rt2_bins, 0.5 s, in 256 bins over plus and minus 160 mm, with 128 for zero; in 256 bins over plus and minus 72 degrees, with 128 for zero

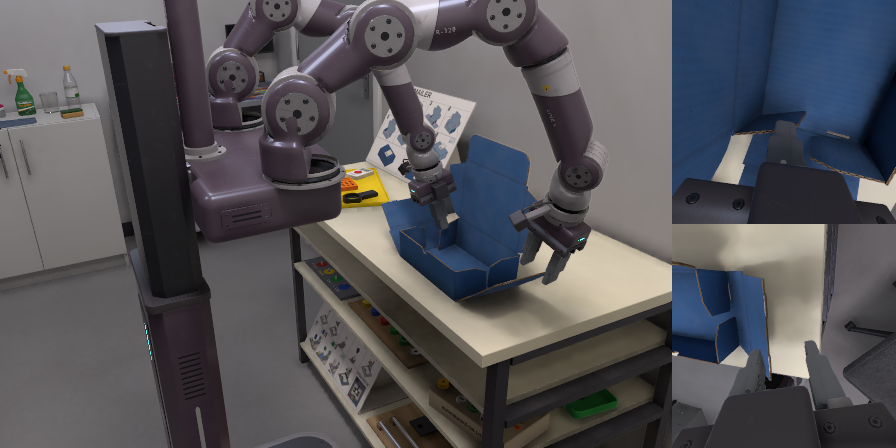R 456 -301 135, 3 33 -94, 13 -94 -32, 44. L 495 65 77, 26 -7 -96, -97 3 -26, 0. Base. Camera -245 -1011 635, 37 84 -39, 91 -41 -4

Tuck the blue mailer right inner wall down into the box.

0 131 133 81 134 131 115 136 128 128 128 128 128 128 255 128 128 128
